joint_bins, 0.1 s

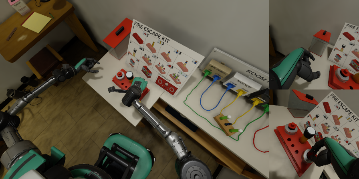R joints 103 21 -89 92 60 -72 65, 584 38 89, 0 3 -100, 98 19 0, 7, tips 15 37 124, 24 58 125, 7 59 125, -10 43 56, -22 42 51. L joints 101 84 -99 100 98 -21 53, 608 344 97, 35 -71 -62, -90 -43 -1, 28, tips 15 -17 124, 15 -76 125, 6 -43 74, -10 -40 66, -21 -39 59. Torso joints 194. Base. Camera 401 -132 754, 24 26 -94, 44 -89 -13

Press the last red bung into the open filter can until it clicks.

128 128 128 128 128 128 128 24 128 128 128 128 129 128 128 128 128 128 128 128 128 128 128 128 128 128 128 128 128 128 73 128 128 128 128 128 128 128 128 128 128 128 128 128 128 128 128 128 128 128
